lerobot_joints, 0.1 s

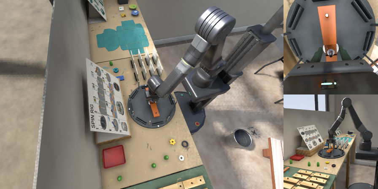R joints -15 41 103 0 36 109, 477 45 66, 0 0 -100, -100 8 0, 56. Torso joints 522. Base. Camera 692 405 917, -17 -45 -88, -95 31 2
{"j1.pos": -14.9, "j2.pos": 40.7, "j3.pos": 103.3, "j4.pos": 0.4, "j5.pos": 35.8, "j6.pos": 109.2, "grip.pos": 51, "t1.pos": 521.9, "forward.pos": 0.0, "left.pos": 0.0, "turn_left.pos": 0.0}

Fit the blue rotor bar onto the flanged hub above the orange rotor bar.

{"j1.pos": -14.9, "j2.pos": 40.2, "j3.pos": 103.3, "j4.pos": 0.4, "j5.pos": 36.5, "j6.pos": 109.0, "grip.pos": 51, "t1.pos": 522.0, "forward.pos": 0.0, "left.pos": -0.1, "turn_left.pos": 0.0}
